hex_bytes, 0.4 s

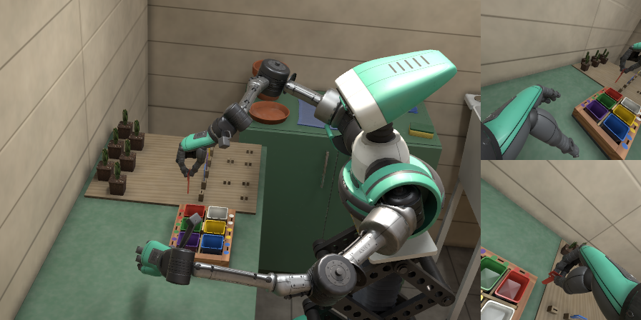R -73 946 1458, -9 100 2, -99 -10 12, 0, tips 15 41 124, 24 54 125, 6 54 125, -10 40 61, -21 40 55. L -96 982 1133, 28 72 64, 91 0 -41, 96, tips 15 12 123, 21 -106 124, 4 -106 125, -13 -107 122, -28 -104 102. Base. Camera 1964, 4 52 85, 100 -7 0

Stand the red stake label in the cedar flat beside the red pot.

A9A8958E17FD8007E6FFF8008008008008008008008008008018017E98008087F0800800800800800800000800800800800800800800800800800800800800800800800800800
